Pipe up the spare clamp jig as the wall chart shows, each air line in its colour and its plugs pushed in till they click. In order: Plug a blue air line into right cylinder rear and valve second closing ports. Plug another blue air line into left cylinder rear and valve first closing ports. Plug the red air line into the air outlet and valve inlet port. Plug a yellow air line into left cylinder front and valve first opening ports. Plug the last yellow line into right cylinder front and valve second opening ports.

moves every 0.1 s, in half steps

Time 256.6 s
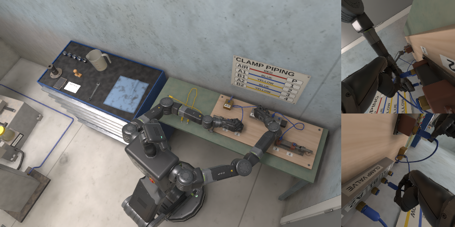C561 R586872447537530588407514535000t518542605i519555607m507545563r490543556l478542551e538853345 L550870424585517550448511585000t517458608i518445609m506455563r490457556l478458551e429861458

R500524500
R502528500
R502532500
R502536500
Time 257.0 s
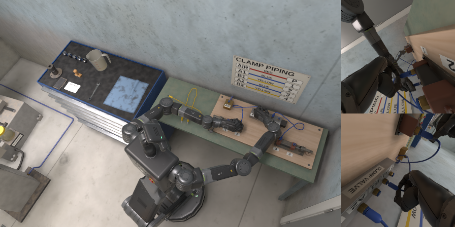C561 R586873447537530588407514535000t518542605i519555607m507545563r490543556l478542551e537853345 L550870424585517550448511585000t517458608i518445609m506455563r490457556l478458551e429861458

R502532500
hold
hold
R502518500 L498520500
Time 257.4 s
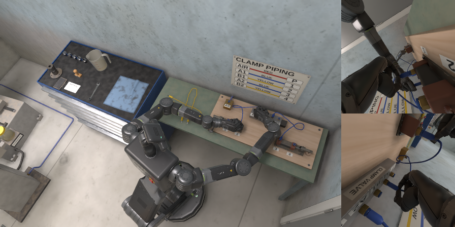C561 R586874447537530588407514535000t518542605i519555607m507545563r490543556l478542551e537854346 L550870424585517550448511585000t517458608i518445609m506455563r490457556l478458551e429861458

R502508500498500498500e501496492 L498510500500500502500
R502498500500500498500 L498500500
R500490498502500500500 L496492500500500498500
R498490498 L496490500
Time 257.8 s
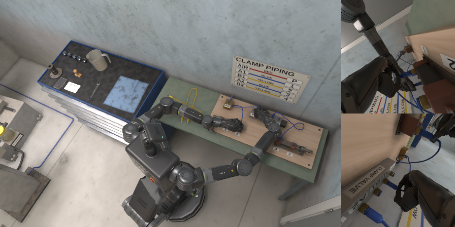C561 R587873448537530588407513535000t518542605i519555607m507545563r490543556l478542551e538853344 L550870424585517550448511585000t517458608i519445609m506455563r490457556l478458551e428860458

R498490498t503519487 L494490499t504479483i505521484
Lt503483487i504517488m500500499l500499500
Lt503484488i503516489
Lt503482486i504518487
Lt504480484i505520485m500500501
L496496498t504478482i505521483l500501500
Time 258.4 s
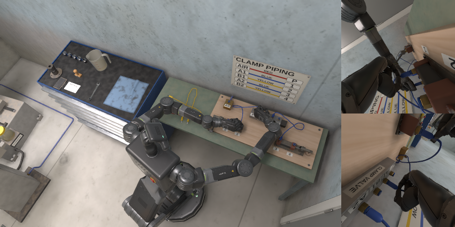C561 R587873448537530588407513535000t518542605i519555607m507545563r490543556l478542551e538853343 L550869424585517550448511585000t517458608i519446609m506455562r490457556l478457550e428861458

hold
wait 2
Lt504478483
Rt502514490i503486491m500499502r500499501l500499501 Lt503483486i504517487m500501502r500501501l501500501
Rt501502497i501497497m500499506r500498505l501499504 Lt501496494i501505494m500503504r500502504l501501503
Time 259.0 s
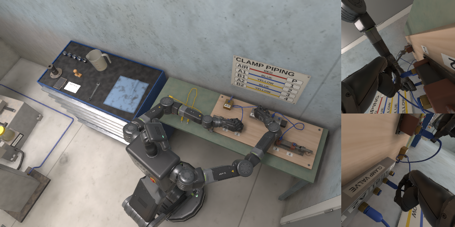C561 R587873448537529588407513535000t518542605i519555606m507545563r490543556l478542551e538853343 L550869424585517550448511585000t517458608i519446609m506455563r490457556l478458551e428861458

Rt500491501i499506501m499499510r500499506l500499505 Lt501508498i500494498m500501509r500503508l501502507
Rt500488501i499508501m499500509r500498508l501498507 Lt500511500i499491499m500501506r500501505l500502505
Rt499488502i498508502m500500507 Lt500512500i499490500m500500504l500501503
Rt499494501m500500503 Lt500506501i499495501m500500502r500500502l500500502
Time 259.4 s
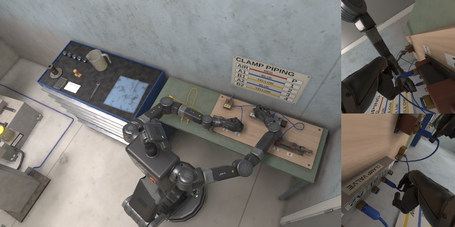C561 R587871447538529588407514535004t518533606i518561607m506544573r490541563l479540557e538852343 L550868423585516549449511585003t517466606i518439607m506457570r490459562l478461556e428860458

Rt500499500i500501500m500500501r500500502 Lm500500502
Rt500499500i500502500l500500501 Lt500499500i500501500m500499503r500500502
R496500496 L494498499m500500502r500500502l501500502
R493496489 L487494495
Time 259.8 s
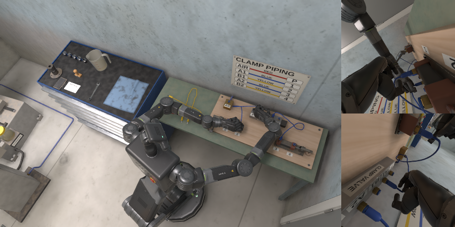C561 R587872447537530588407514535011t517529606i518565608m506544575r490540566l479539560e538853343 L549869423585517550448511585008t518469606i518436608m506457573r490459565l478461558e428861458

R490486481 L479482490m500500501
R487474473 L472472485
R483456466 L464456485
R478442462498500500500 L456442486500502504500
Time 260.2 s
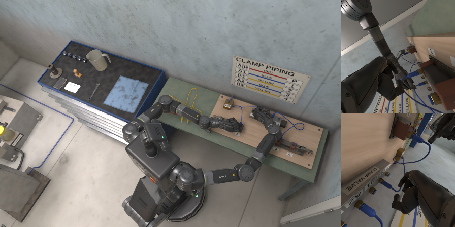C561 R585867442537530588407514535011t517529607i518566608m506544575r490540566l479539560e540852335 L544864421585517550448511585008t518469606i518437608m506457574r490459566l479461560e426857461

R470430457494498503500 L447436497499504510500
R459426454490496505500 L439442510500506516500
R447432449485494508500e507458445 L430456525498508524500
R438438446481492510500e503456447 L423468536497512530500
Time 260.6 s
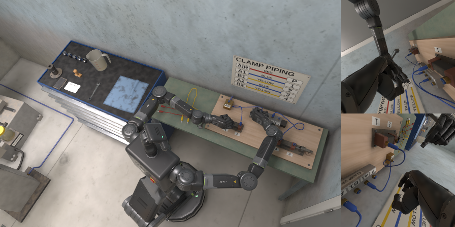C561 R577853432535537586406513532011t517529607i518566608m506544575r490540566l479539560e541845323 L532853422585526546451506587008t518469606i518437608m506457574r490459566l479461560e419838470

R432444440479492510500e501462454 L418478540497514534500
R430450441479492510500e498468456 L418482542497514534500
R443466451481492510500e497476468 L433486535497510528500
R460480466487494507500 L454488525498506520500
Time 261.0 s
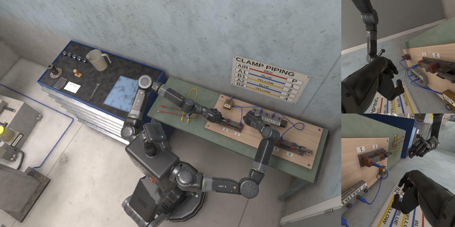C561 R565845421528550582404511526011t517529607i518566608m506544575r490540566l479539560e541838313 L517850429581544538459497591008t518469606i518437608m506457574r490459566l479461560e403809473

R472490477490496505500 L468496517498506516500
R474490478492496505500 L472496517499506514500e482384443
R470488477492496505500 L471496511499506514500
R463488469490496505500 L464492518499504514500
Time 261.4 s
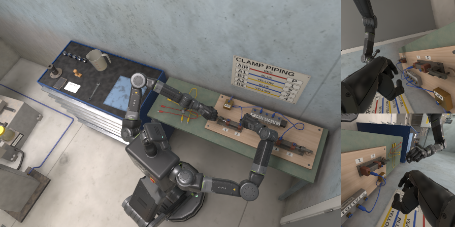C561 R558843415523558578403509522011t517529607i518566608m506544575r490540566l479539560e540837309 L509850432577555533465494593008t518469606i518437608m506457574r490459566l479461560e399785462

R456490460487496507500 L453490529498504518500e507376365
R450492457485496508500 L443494532498506524500e492434420
R444492457483494508500 L439504532499510526500e475482486
R440494458483494508500 L439510536499510528500e466506521
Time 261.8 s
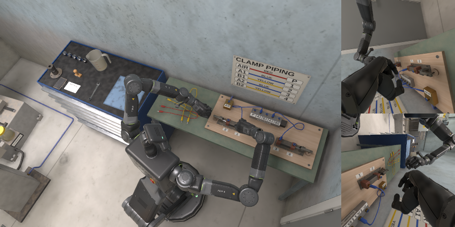C561 R549842406519565573402506519011t517529607i518566608m506544575r490540566l479539560e539835303 L500849437571564529470490595008t518469606i518437608m506457574r490459566l479461560e396769446

R439494454483494508500 L437512536499510528500e467512527
R443494449483494510500 L431514537499510532500e467514529
R445492451485494510500 L423516538497512534500e469518531
R456494462487494507500 L422518542498514536500e473520531
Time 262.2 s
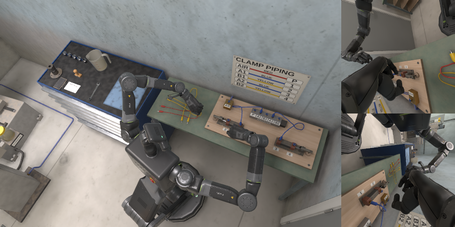C561 R535841394511576564401502514011t517529607i518566608m506544575r490540566l479539560e537834297 L483853446555581522481486597008t518469606i518437608m506457574r490459566l479461560e388772452

R472496477490496505500 L420518544498514536500e479522530
R485498489 L420518546498514538500e483524528
L422518544498514536500e487528529
L422520542498514536500e485536536
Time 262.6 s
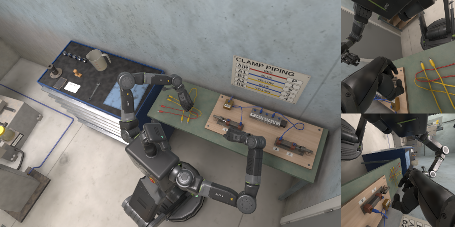C561 R532841391508579561401500512011t517529607i518566608m506544575r490540566l479539560e536833295 L465857455533593515496485599008t518469606i518437608m506457574r490459566l479461560e383777458

L424520542500514536500e484542540
L424524542500514536500e488548541
L424528542498514536500e490554541
L427534539498514536500e496558541
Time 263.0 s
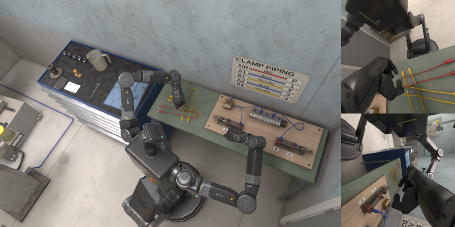C561 R532841391508579561401500512011t517529607i518566608m506544575r490540566l479539560e536833295 L448862463509599512509487599008t518469606i518437608m506457574r490459566l479461560e379787466

L429542537498514536500e498566542
L435548536497514534500e498572540
L435554534497514534500e504572536
L439554532499514534500e507564527
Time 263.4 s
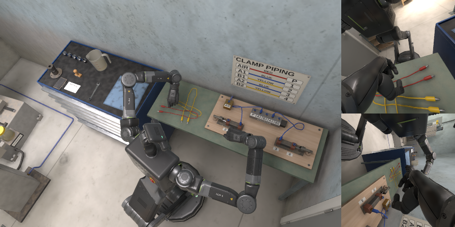C561 R532841391508579561401500512011t517529607i518566608m506544575r490540566l479539560e536833295 L433873471484598510522494597008t518469606i518437608m506457574r490459566l479461560e379801475

L444554528499512530500e514548519
L458552520500510524500
L471544515500506516500
L483534508499504508500
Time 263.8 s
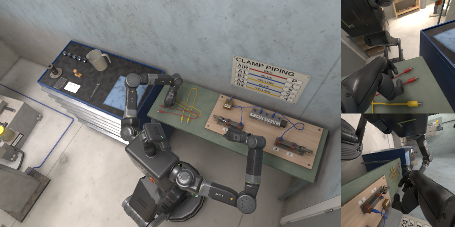C561 R532841391508579561401500512011t517529607i518566608m506544575r490540566l479539560e536833295 L423883476467594511530499595008t518469606i518437608m506457574r490459566l479461560e382809478

L492520503500502502500e501520506
L496510500
hold
hold
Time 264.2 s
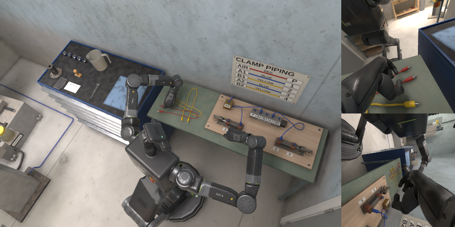C561 R532841391508579561401500512011t517529607i518566608m506544575r490540566l479539560e536833295 L422887476466594511531500595008t518469606i518437608m506457574r490459566l479461560e382812478

hold
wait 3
R494496499 L500500498
hold
hold
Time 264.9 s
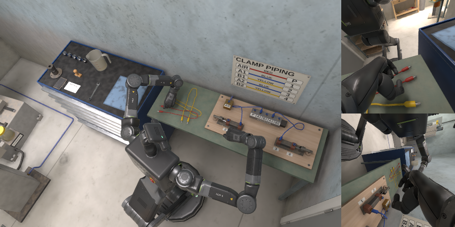C561 R531841391508579561401500512011t517529607i518566608m506544575r490540566l479539560e536833295 L422887476466594511531500595008t518469606i518437608m506457574r490459566l479461560e382812478

hold
hold
L498500498498500498500
L501502492493500495500
L507506485489500491500
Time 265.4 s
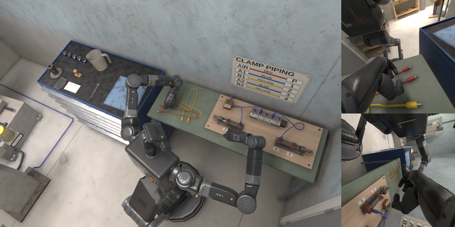C561 R531841391508579561401500512011t517529607i518566608m506544575r490540566l479539560e536833295 L423887475469595508530502595008t518469606i518437608m506457574r490459566l479461560e381813479

L510508479485500485500e494502501
L514510475480500480500e492502501
L519510470477500474500e486504501
L525512463473498469500e486510503
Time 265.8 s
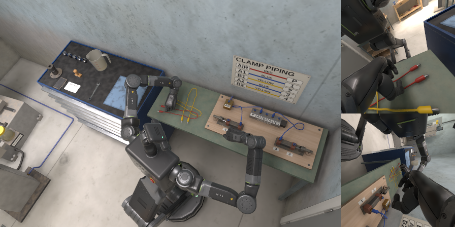C561 R531841391508579561401500512011t517529607i518566608m506544575r490540566l479539560e536834295 L428890469484599494532511594008t518469606i518437608m506457574r490459566l479461560e380814479

L530510459470496465500e484512504
L534508458470494459500e480510502
L542502458467492453500e476514504
L548496459469488449500e474516505
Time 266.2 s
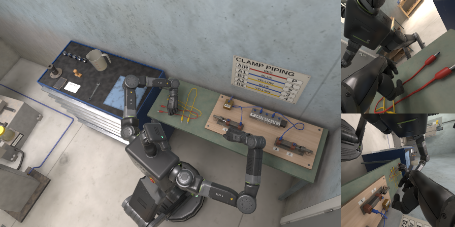C561 R531841391508579561401500512011t517529607i518566608m506544575r490540566l479539560e536833295 L438891459516594471532522592008t518469606i518437608m506457574r490459566l479461560e376816480

L555490462470484445500e470516503
L558486472472480442500e472518503
L563480484476474440500e472520503
L566476496482466439500e468518501
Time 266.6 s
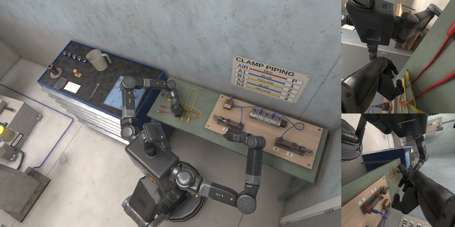C561 R531841391508579561401500512011t517529607i518566608m506544575r490540566l479539560e536833295 L451888454553576462529526592008t518469606i518437608m506457574r490459566l479461560e370820480

L563472512486460441500e462520500
L559472530493454444500e460520498
L551478547499448450500e462522498
L542486562504444457500e459520496
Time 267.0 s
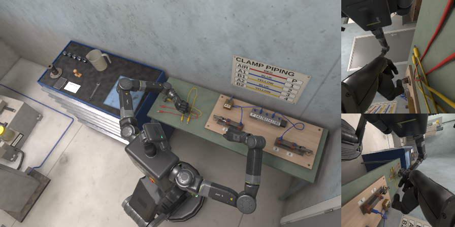C561 R531841391508579561401500512011t517529607i518566608m506544575r490540566l479539560e536833295 L466881462590542487504523597008t518469606i518437608m506457574r490459566l479461560e363823480

L531496569507440469500e463520496
L521500566506440481500e463512494
L511506549500446496500e471512495
L507510525489452509500e475506494
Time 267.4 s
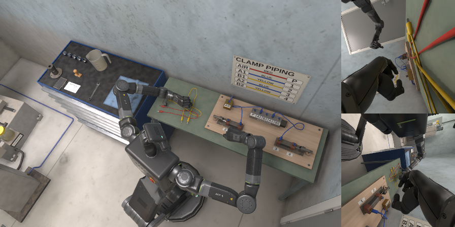C561 R531841391508579561401500512011t517529607i518566608m506544575r490540566l479539560e536833295 L471882476591534525466522591008t518469606i518437608m506457574r490459566l479461560e356826479

L502516500482458520500e483498496
L499524488481464532500e498486498
L491542495488470543500e504488500
L486546519503476550500e510484501
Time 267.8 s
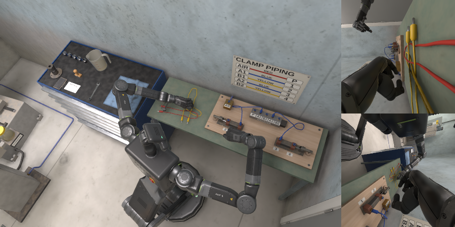C561 R531840391508579561401500512011t517529607i518566608m506544575r490540566l479539560e536833295 L470890477570558541439518577008t518469606i518437608m506457574r490459566l479461560e355825478

Re500498500 L477548549517480555500e522478502
L469542569528486556500e528474503
L463528572528492558500e526474501
L457514571526494558500e528478501
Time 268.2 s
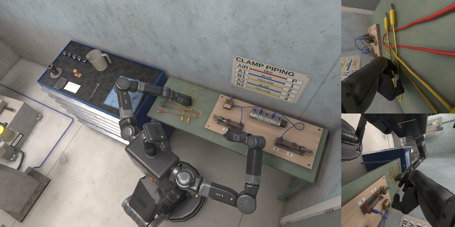C561 R531841391508579561401500512011t517529607i518566608m506544575r490540566l479539560e536833295 L462898491538571559433478571007t518469606i518437607m506457574r490459566l479461560e360820479

L450506559522498558500e526474499
R498498500 L441504552518502559500i500500501e528476499
L438500542512504557500e530480499
L435492534506506558500i500499502e528476497
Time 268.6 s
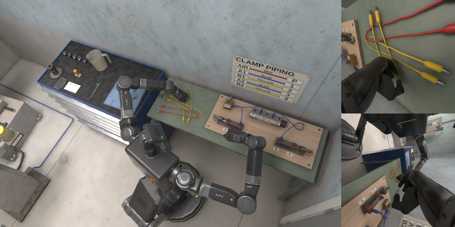C561 R531841390508579561401500512011t517529607i518566608m506544575r490540566l479539560e536833295 L450896500510575566451446569007t518469606i518438607m506457574r490459566l479461560e366815478

L436486524501508556500e528478497
L443474514497510553500i500498502
L448460503495512547500
L451452493490514543500i499500500
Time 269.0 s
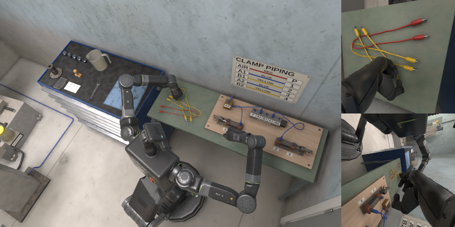C561 R531841391508579561401500512011t517529607i518566608m506544575r490540566l479539560e536833295 L437890502488577563479436574008t518469606i518436609m506457574r490459566l479461560e371810478

L456450482484514542500i500500499
L461450476480514538500
L465454469473516533500
L468456459469516529500e520484494
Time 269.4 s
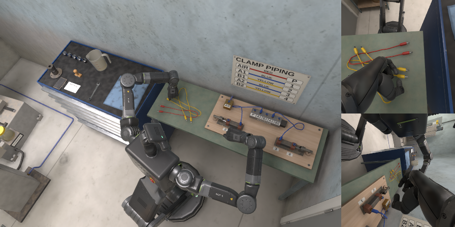C561 R531841391508579561401500512011t517529607i518566608m506544575r490540566l479539560e536833295 L429880496474582551504449586008t518469606i518437608m506457574r490459566l479461560e374806477

L471458451464516526500e520484494
L475462450462516520500e516490496
L481468452461516516500e514492497
L486472455463514512500e512498499
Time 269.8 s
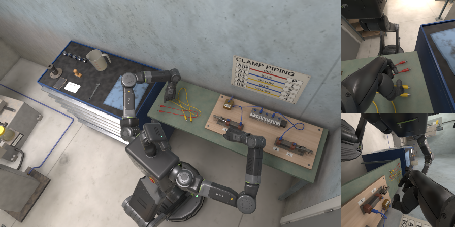C561 R531841391508579561401500512011t517529607i518566608m506544575r490540566l479539560e536833295 L424873484468590530521476595008t518469606i518437608m506457574r490459566l479461560e377804476

L488474463469510509500e506500499
L489476469473508507500e504500500
L491480475476508504500e508494497
L494484478482506502500
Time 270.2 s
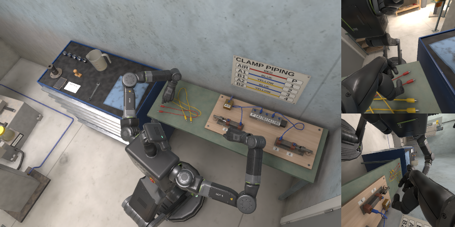C561 R531841391508579561401500512011t517529607i518566608m506544575r490540566l479539560e536833295 L422869477466593515528495596008t518469606i518437608m506457574r490459566l479461560e379803475

L495488486488504501500
L495492492492502501500
hold
hold
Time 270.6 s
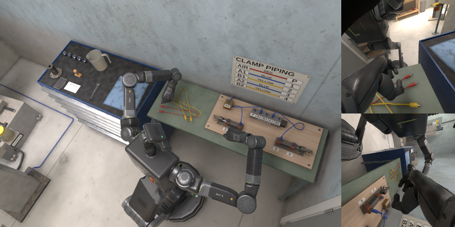C561 R531841391508579561401500512011t517529607i518566608m506544575r490540566l479539560e536833295 L422867476466593511530500595008t518469606i518437608m506457574r490459566l479461560e379803475

L498504498
L496510498
L496518498
L496526500500502502500
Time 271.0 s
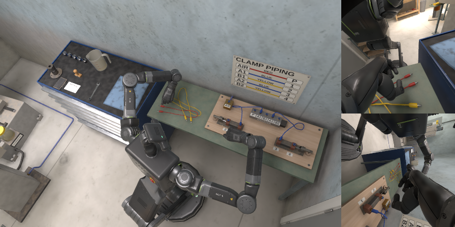C561 R531841391508579561401500512011t517529607i518566608m506544575r490540566l479539560e536833295 L422871476466593511530500595008t518469606i518437608m506457574r490459566l479461560e379804476

L498534500
L498542498e501534512
L498544498e499536512
L496542500e505524508
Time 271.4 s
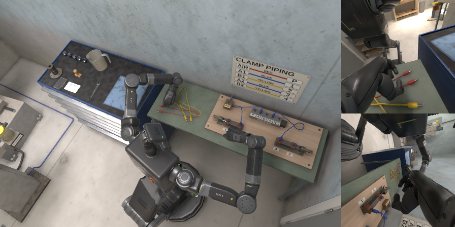C561 R531841391508579561401500512011t517529607i518566608m506544575r490540566l479539560e536833295 L422880476465593511530500595008t518469606i518437608m506457574r490459566l479461560e380810478

L498536500
L498532498
L498522498
L498514500
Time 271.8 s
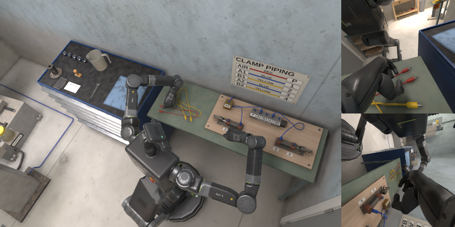C561 R531841391508579561401500512011t517529607i518566608m506544575r490540566l479539560e536833295 L422886476465593511530500595008t518469606i518437608m506457574r490459566l479461560e381814479

hold
hold
hold
L496508500500498498500
L492518503
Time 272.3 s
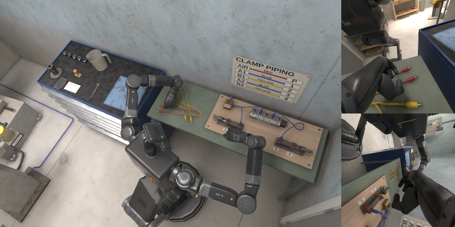C561 R531841391508579561401500512011t517529607i518566608m506544575r490540566l479539560e536833295 L422887476465593511530500595008t518469606i518437608m506457574r490459566l479461560e381814479

L487532507500498498500
L485540510500496498500
L487540507e489534507
L492532505
